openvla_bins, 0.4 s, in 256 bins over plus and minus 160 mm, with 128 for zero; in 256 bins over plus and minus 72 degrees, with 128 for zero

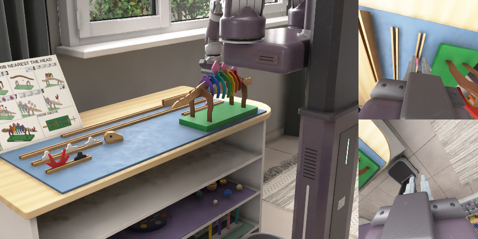R 555 -308 1775, 1 95 31, 95 -11 29, 16. L 144 -122 1859, 2 95 30, 72 20 -67, 16. Base. Camera 1280, -2 -95 -31

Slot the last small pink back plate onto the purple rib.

125 127 124 128 128 128 45 126 128 125 128 128 128 43 128 151 128
